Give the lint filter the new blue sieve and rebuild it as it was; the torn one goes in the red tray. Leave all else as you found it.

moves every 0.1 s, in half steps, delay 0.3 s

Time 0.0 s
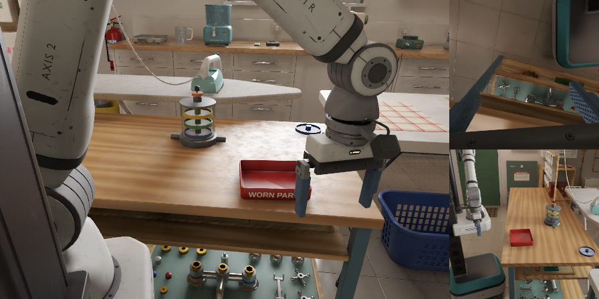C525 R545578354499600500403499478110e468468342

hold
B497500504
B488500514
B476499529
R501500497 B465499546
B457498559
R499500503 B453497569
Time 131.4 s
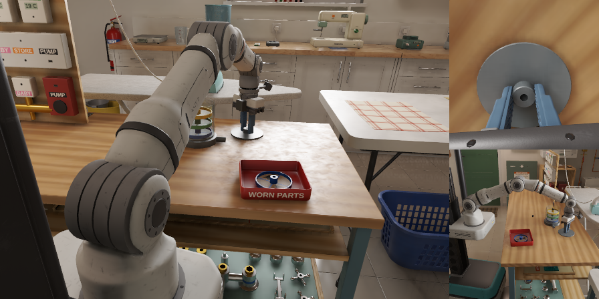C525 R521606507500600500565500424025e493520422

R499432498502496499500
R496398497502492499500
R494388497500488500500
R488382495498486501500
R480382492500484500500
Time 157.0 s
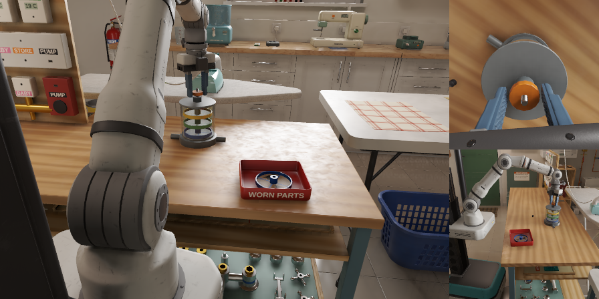C525 R478569492500600500572500570042e470488402

R499500498499382498500
R500500500499382498500
R502500499500382500500
R500500500498382501500
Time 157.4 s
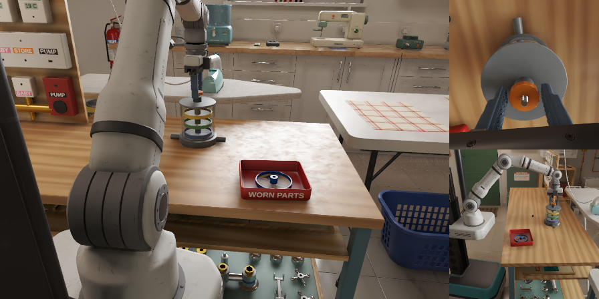C525 R478569492500600500508500600042e470487402

R500500500500382500500
R500500500499382498500
R500498500499382498500
R500498500499382498500
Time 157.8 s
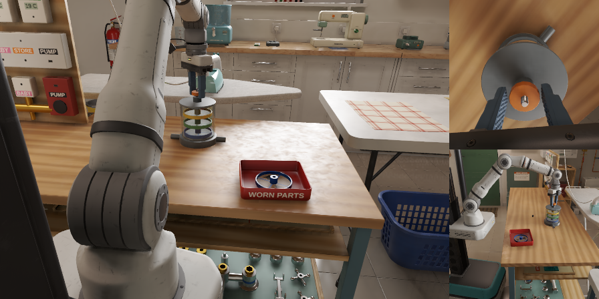C525 R478569492500600500432500573042e470487402

R500500500500384500500
R499500498500384500500
R500500500500382500500
R500500500500382500500
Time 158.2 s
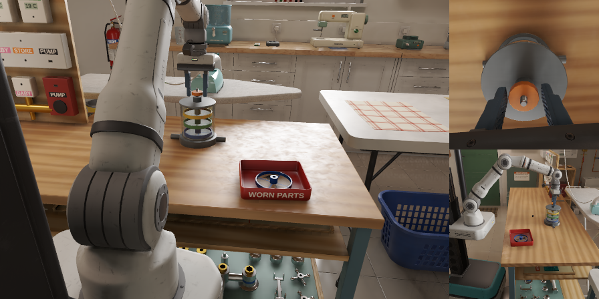C525 R478569492500600500401500490042e470488402

R500500500500382500500
R500500500499382498500
R500500500501382497500
R500498500500382500500
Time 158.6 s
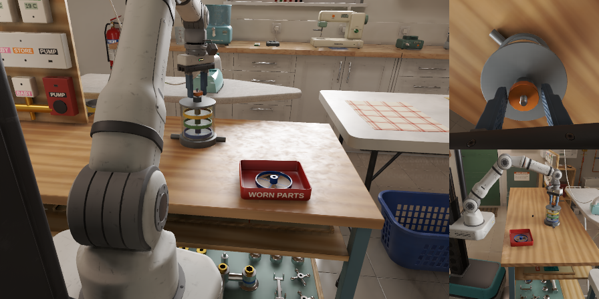C525 R478569492500600500432500427042e470488402

R501498497500382500500
R502500499500382500500
R500500500500384500500
R500500500500384500500
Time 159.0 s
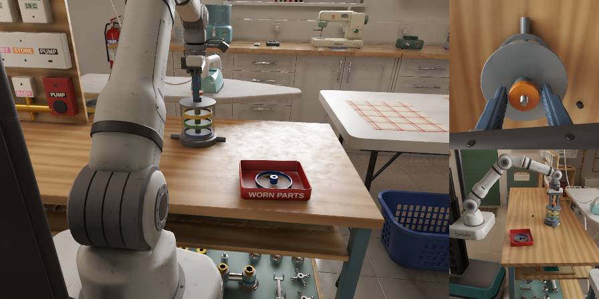C525 R478569492500600500518500402042e470488402

R500500500500390500500
R499498498502428499500
R500498500500470500500
R500500500500494500500
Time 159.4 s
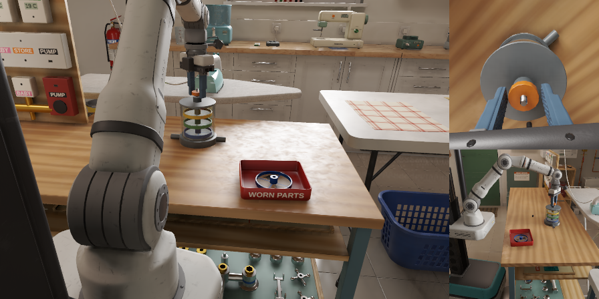C525 R478569492500600500578500437042e470488402

R500502500500500500460
R499500498500500500460
R499498498500500500460
hold
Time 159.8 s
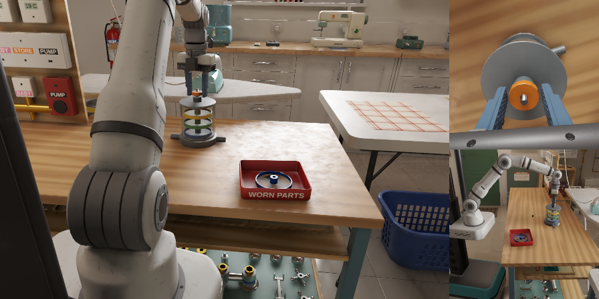C525 R478569492500600500594500466042e470488402

R500500500500500500465
hold
R500500500500508500500
R500500500500546500500
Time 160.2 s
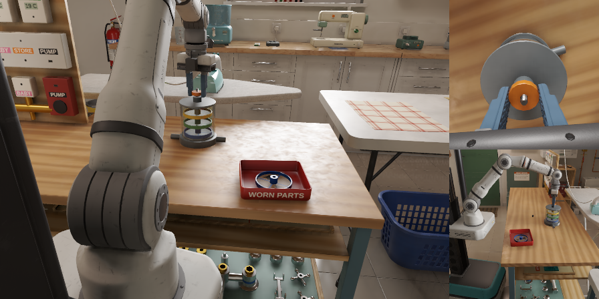C525 R478569492500600500594500466034e470487402

R500500500500588500500
R500500500500612500500
R500500500500618500500
R500500500500618500500
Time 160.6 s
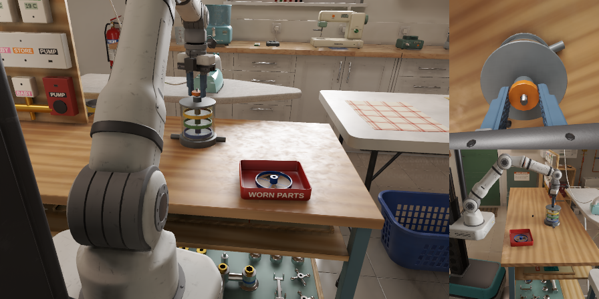C525 R478569492500600500585500448034e470487402

R502500499500618500500
R502500499501618502500
R502500499501618502500
R502500499501618502500
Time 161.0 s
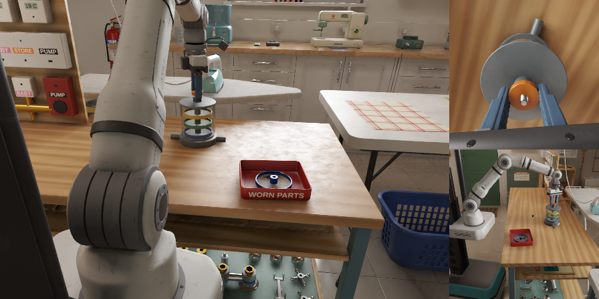C525 R478569492500600500510500401034e470488402

R501500497500618500500
R501500497500618500500
R501500497500618500500
R501500497500618500500
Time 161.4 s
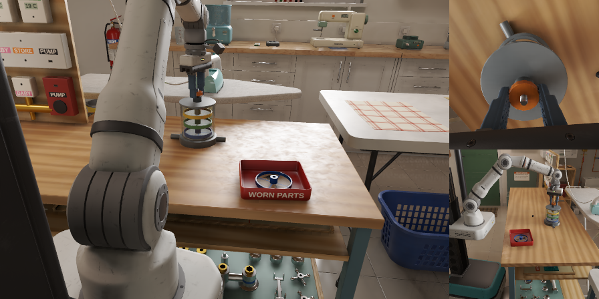C525 R478569492500600500442500419034e470488402

R501500497501618502500
R500500496503618501500
R500500496500618500500
R498500496500618500500
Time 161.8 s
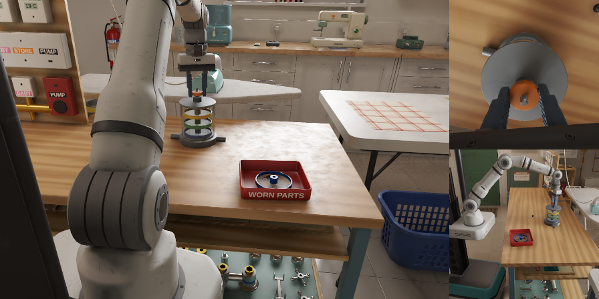C525 R478569492500600500400500497034e470488402

R498500496501618502500
R498500496501618502500
R498500496501618502500
R496500497501618502500
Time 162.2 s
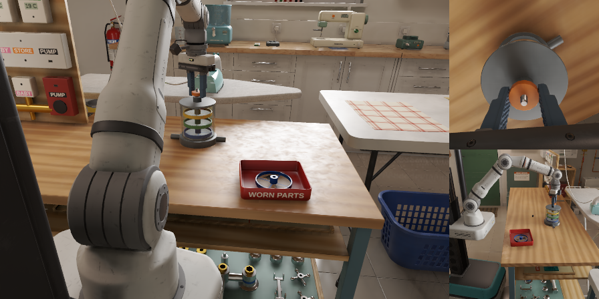C525 R479569492500600500423500564034e470488402

R496500497501618502500
R497500499501618502500
R497500499503618501500
R497500499503618501500
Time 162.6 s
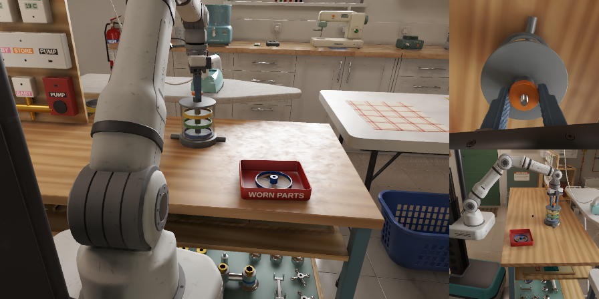C525 R479569492501600499495501600034e470488402

R497500499503618501500
R498500501503618501500
R498500501503610501500
R498500501503572501500
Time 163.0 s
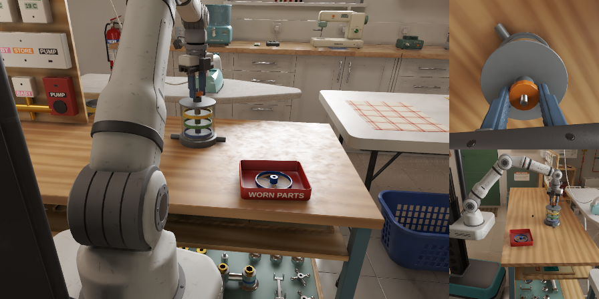C525 R479569492500600499570501572034e470488402

hold
R498500501502506499500
hold
hold
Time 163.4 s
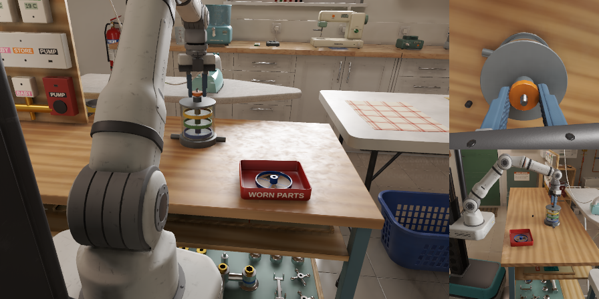C525 R478569492500600499599500517034e470488402

hold
R498500501502500499510
R498500501502500499508
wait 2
R502500499500474500500
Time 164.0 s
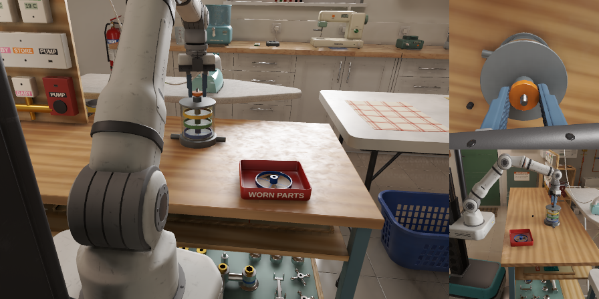C525 R478569492500600500599500516034e470488402

R502500499500430500500
R500500500500396500500
R500498500500384500500
R500498500499384498500
